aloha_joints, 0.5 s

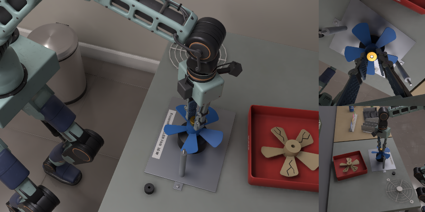R joints -19 35 -12 71 7 75 125, 598 114 116, 0 0 -100, 88 -48 0, 24. Torso joints 257. Base. Camera 822 -453 1018, -29 50 -82, 86 51 0
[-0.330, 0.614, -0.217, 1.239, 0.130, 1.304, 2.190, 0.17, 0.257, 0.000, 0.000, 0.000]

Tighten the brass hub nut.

[-0.437, 0.631, -0.395, 1.242, 0.239, 1.315, 2.983, 0.11, 0.257, 0.000, 0.000, 0.000]
